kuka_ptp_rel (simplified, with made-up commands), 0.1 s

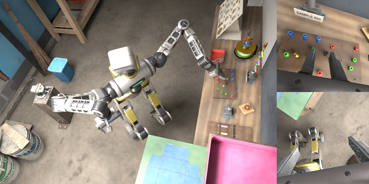R joints -3 131 39 107 -39 103 -141, 298 -272 353, 0 0 -100, 0 -100 0, 110. L joints 65 114 -83 128 -139 55 81, 336 550 85, 52 48 -71, 68 -73 0, 29. Torso joints 265. Base. Camera 863 -241 1388, -52 16 -84, 55 82 -19

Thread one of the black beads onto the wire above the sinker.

R: PTP_REL {A1 0.07, A2 -0.06, A3 -0.01, A4 0.05, A5 -0.01, A6 0.03, A7 0.02}
L: PTP_REL {A1 -0.19, A2 0.15, A3 -1.94, A4 -0.90, A5 -1.68, A6 -1.66, A7 1.69}
